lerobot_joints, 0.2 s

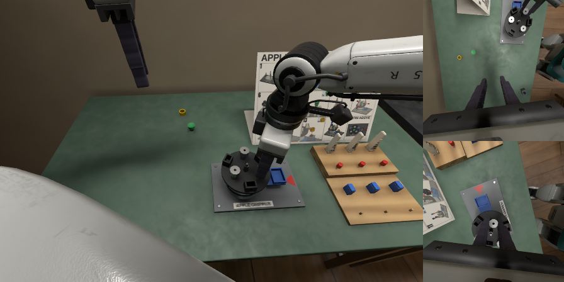R joints 112 3 -114 90 -66 69 165, 420 31 120, 0 0 -100, -100 -4 0, 23. L joints 122 63 -93 103 -69 111 -5, 399 329 307, 0 0 -100, -75 -66 0, 39. Torso joints 396. Base. Camera 140 35 512, 59 29 -76, 44 -90 0
{"right_j1.pos": 111.9, "right_j2.pos": 3.4, "right_j3.pos": -114.0, "right_j4.pos": 90.0, "right_j5.pos": -66.3, "right_j6.pos": 69.1, "right_j7.pos": 165.1, "right_grip.pos": 18, "left_j1.pos": 122.0, "left_j2.pos": 63.0, "left_j3.pos": -93.3, "left_j4.pos": 103.5, "left_j5.pos": -69.4, "left_j6.pos": 110.7, "left_j7.pos": -5.0, "left_grip.pos": 30, "t1.pos": 395.8, "forward.pos": 0.0, "left.pos": 0.0, "turn_left.pos": 0.0}

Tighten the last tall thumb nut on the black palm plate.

{"right_j1.pos": 111.9, "right_j2.pos": 3.4, "right_j3.pos": -114.1, "right_j4.pos": 90.0, "right_j5.pos": -66.4, "right_j6.pos": 69.0, "right_j7.pos": 165.3, "right_grip.pos": 30, "left_j1.pos": 122.0, "left_j2.pos": 63.0, "left_j3.pos": -93.3, "left_j4.pos": 103.4, "left_j5.pos": -69.4, "left_j6.pos": 110.7, "left_j7.pos": -5.0, "left_grip.pos": 30, "t1.pos": 395.7, "forward.pos": 0.0, "left.pos": 0.0, "turn_left.pos": 0.0}
